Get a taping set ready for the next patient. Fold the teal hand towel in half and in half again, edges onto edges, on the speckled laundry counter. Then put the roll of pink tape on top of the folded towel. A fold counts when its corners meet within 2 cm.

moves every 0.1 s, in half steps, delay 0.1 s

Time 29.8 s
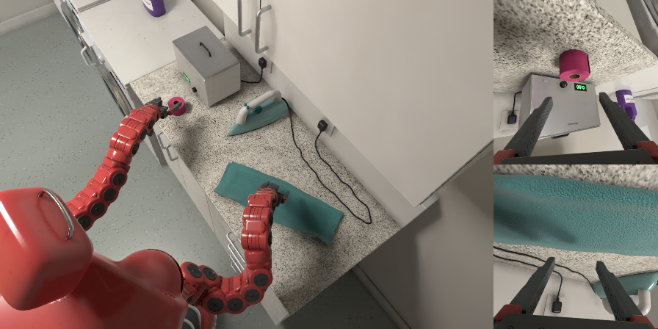C562 R530805389529577557411500545070e511776306 L422796483523557579404500528079e387770383

R498522499 L498524499
hold
hold
hold
hold
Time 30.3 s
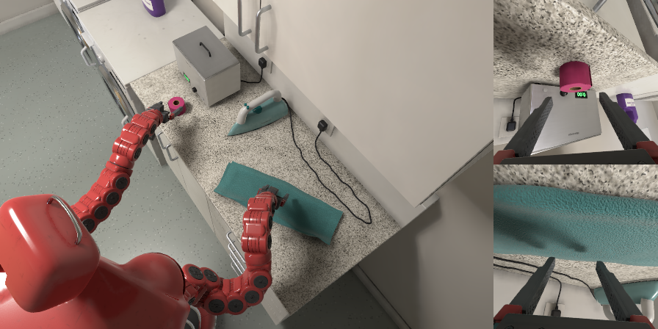C562 R530810389529576557411500545070e511782306 L422802483523556579404500528079e387776384

hold
R497520498
R496540495500498500500
R496550495e486540493
R497540498500498500490e487536498
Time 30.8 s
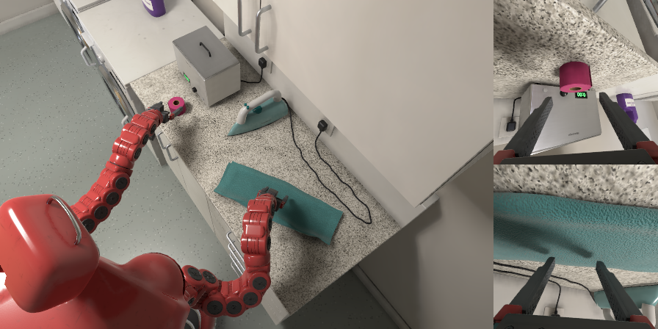C562 R530815388529577558411500545070e510784305 L422802483523557579404500528079e387776384

R496524499500500500500
R496508499500500500490
R493506500500500500490
R493506500499500502490
R493506500497500501490
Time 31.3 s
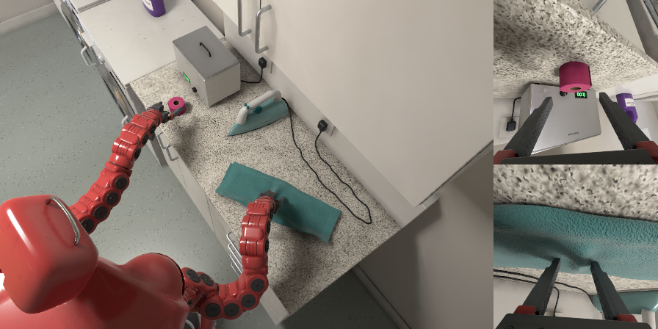C562 R529819388529576558410500544050e508789304 L422802482523556579404500528079e387776384

R492506502497500501490
R493506503499500502490
R491506503499500502490
R493506503499500502490
R492506502499500502490
